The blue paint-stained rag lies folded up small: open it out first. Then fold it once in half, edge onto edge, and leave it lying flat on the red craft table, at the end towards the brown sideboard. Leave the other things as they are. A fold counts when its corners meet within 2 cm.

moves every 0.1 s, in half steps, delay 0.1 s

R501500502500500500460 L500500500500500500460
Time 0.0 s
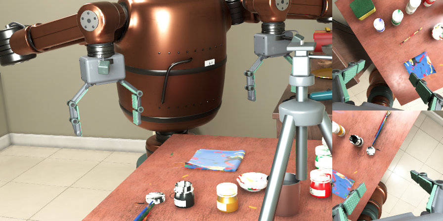C515 R459589546500600500410500457138e392541603 L571589603500600500410500457138e633535667

R514504513500494500460 L496500507500506500460
R536510531500484500460 L489502520500516500460
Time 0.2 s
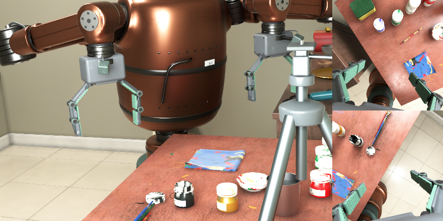C515 R459589546500600500410500457137e392541603 L571589603500600500410500457134e633535667

R563516550500476500460e514500490 L481504535500524500460
R584522567500470500460e522496483 L474506545500528500460
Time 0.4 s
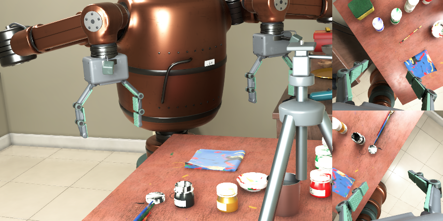C515 R463590549500600500412500452119e393542602 L569590606500600500407500463114e633535668

R596524578500468500460 L470506553500530500460
R602530585500468500460 L468508555500530500460
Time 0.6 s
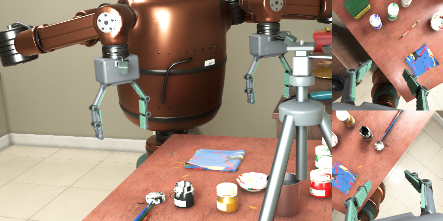C515 R470592555500600500417500444101e395542600 L567590610500600500404500471096e634536669

R602530585500468500460 L468508555500532500460
R602532585502468499460 L468508555500530500460
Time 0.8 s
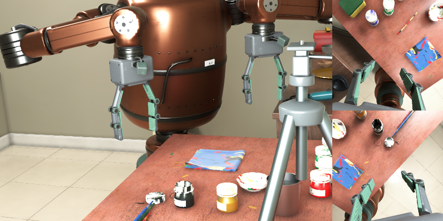C515 R477594560499600500421499439087e396543599 L565591613500600500403500477082e634536669

R601530583501468498460 L468508555500532500460
R602534585501468498460e563516467 L468508553502530499460
